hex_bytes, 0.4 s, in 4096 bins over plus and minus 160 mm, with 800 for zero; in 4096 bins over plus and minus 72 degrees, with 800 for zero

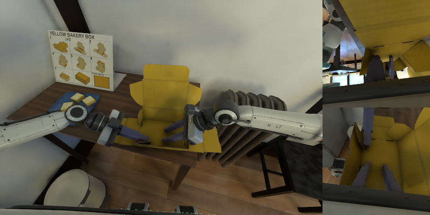R 22 468 253, -65 75 12, 18 0 98, 40. L -65 457 228, 85 53 -8, 10 0 100, 0. Base. Head 3 49. Camera 1267, 0 75 66, 100 0 0

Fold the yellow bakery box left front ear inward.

800800800800800800B0080980A7DD800800800FF9800800800800800
